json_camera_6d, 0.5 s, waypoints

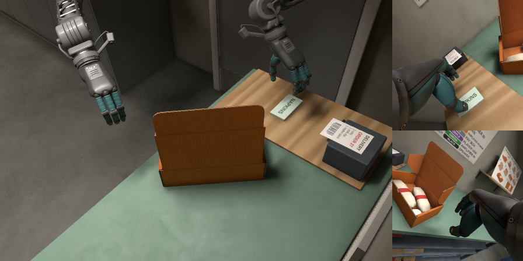R -205 -45 875, 21 81 55, 43 43 -79, 40, tips 15 19 124, 21 74 125, 4 74 125, -12 74 121. L 261 -138 993, 11 69 72, -63 -51 59, 72, tips 15 -3 124, 21 -91 126, 4 -91 125, -13 -91 122. Base. Camera 1608, -8 -67 -74
{"right": {"position": [-0.205, -0.045, 0.875], "rotation": [0.877, -0.403, 0.261, 0.434, 0.432, -0.790], "gripper": 0.040, "thumb": [0.015, 0.019, 0.124], "index": [0.021, 0.074, 0.125], "middle": [0.004, 0.074, 0.125], "ring": [-0.012, 0.074, 0.121]}, "left": {"position": [0.261, -0.138, 0.993], "rotation": [-0.771, 0.514, -0.375, -0.627, -0.514, 0.585], "gripper": 0.072, "thumb": [0.015, -0.003, 0.124], "index": [0.021, -0.091, 0.126], "middle": [0.004, -0.091, 0.125], "ring": [-0.013, -0.091, 0.122]}, "base": [0.000, 0.000, 0.000]}

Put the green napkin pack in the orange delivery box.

{"right": {"position": [-0.205, -0.045, 0.874], "rotation": [0.878, -0.402, 0.262, 0.434, 0.433, -0.790], "gripper": 0.040, "thumb": [0.015, 0.020, 0.124], "index": [0.022, 0.074, 0.126], "middle": [0.004, 0.074, 0.125], "ring": [-0.012, 0.075, 0.121]}, "left": {"position": [0.280, -0.121, 1.027], "rotation": [-0.731, 0.546, -0.408, -0.673, -0.481, 0.561], "gripper": 0.073, "thumb": [0.015, -0.003, 0.124], "index": [0.021, -0.091, 0.125], "middle": [0.004, -0.091, 0.125], "ring": [-0.013, -0.091, 0.122]}, "base": [0.000, 0.000, 0.000]}
